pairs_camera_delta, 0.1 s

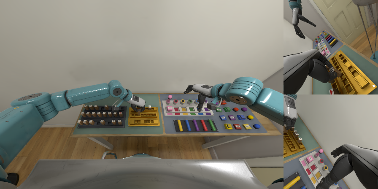R 272 31 509, 1 60 80, -29 -76 58, 96, tips 15 -12 123, 21 106 124, 4 106 125. L -18 100 596, 0 61 79, -100 2 -1, 2, tips 15 -35 124, 16 -61 125, 6 -44 63. Base. Head 0 53. Camera 625, 0 -61 -80

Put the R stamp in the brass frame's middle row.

R: position x=+0 y=+0 z=+0 | L: position x=-1 y=+9 z=+11 rotation rx=+0.1 ry=+0.3 rz=+0.4 grip=-2 thumb thumb_x=+1 thumb_y=-13 thumb_z=-4 index index_x=+2 index_y=+12 index_z=-4 middle middle_x=+0 middle_y=+0 middle_z=+1
